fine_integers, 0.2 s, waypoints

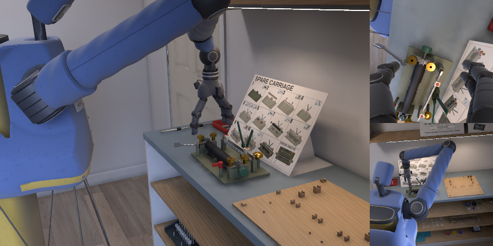R 631 1 119, 0 1 -100, 88 48 0, 141, tips 0 -83 177, 15 80 179, -15 80 179. Base. Camera 323 -1454 597, 13 94 -30, 99 -15 -5
63107,125,11881,-15970,-26982,-147,14068,0,-8295,17714,1517,8012,17854,-1517,8034,17862,0,0,0

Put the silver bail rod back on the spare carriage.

62542,4941,11899,-6643,-30696,-118,11440,0,-7146,17675,1517,6221,17818,-1517,6315,17827,6,73,-7
